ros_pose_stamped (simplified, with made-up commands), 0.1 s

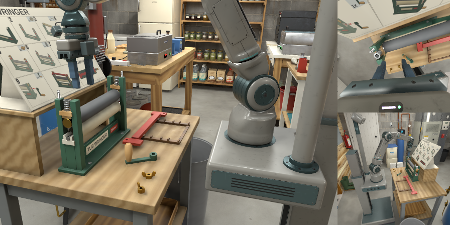R 537 207 266, -8 2 -100, -22 -98 0, 44. Base. Camera 92 895 461, 25 -91 -34, -96 -27 2
pose: {position: {x: 0.5374, y: 0.2074, z: 0.2664}, orientation: {x: -0.993, y: 0.110, z: 0.040, w: 0.006}}
gripper: {position: 0.0439}
base: {forward: 0.0000, left: 0.0000, turn_left: 0.000}

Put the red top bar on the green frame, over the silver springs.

pose: {position: {x: 0.5091, y: 0.1469, z: 0.2582}, orientation: {x: -0.964, y: 0.246, z: 0.093, w: 0.024}}
base: {forward: 0.0000, left: 0.0000, turn_left: -0.001}
